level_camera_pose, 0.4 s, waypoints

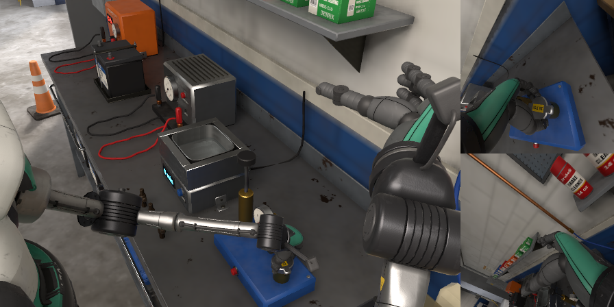R 160 216 459, -40 -6 92, 92 1 40, 96, tips 15 -12 123, 21 106 124, 4 106 125, -13 107 122, -28 104 102. L 125 825 731, -15 98 12, -63 0 -78, 47, tips 15 -14 125, 23 -76 125, 7 -76 125, -10 -43 56, -22 -42 51. Camera 1814, 0 57 82, 100 1 0
R540554365460494592592501540096t500500500i500500500m500500500r500500500l500500500 L531706433485598512437500422047t500500500i500500500m500500500r500500500l500500500

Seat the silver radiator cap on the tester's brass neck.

L532707433494598519405501468032t503463490i499517496m499520494l501501501
